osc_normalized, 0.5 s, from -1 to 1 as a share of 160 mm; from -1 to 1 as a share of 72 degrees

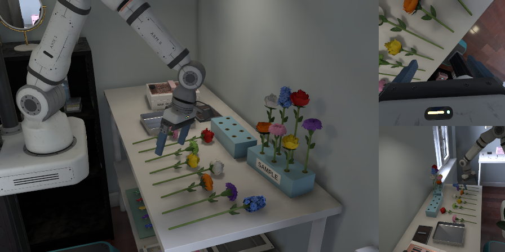R 415 -207 143, -28 5 -96, -72 -67 17, 110. Camera 207 -1132 660, 25 87 -43, 96 -28 -1

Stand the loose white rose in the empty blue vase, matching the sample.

[0.109, 0.074, -0.274, 0.117, 0.060, 0.420, -1.00]
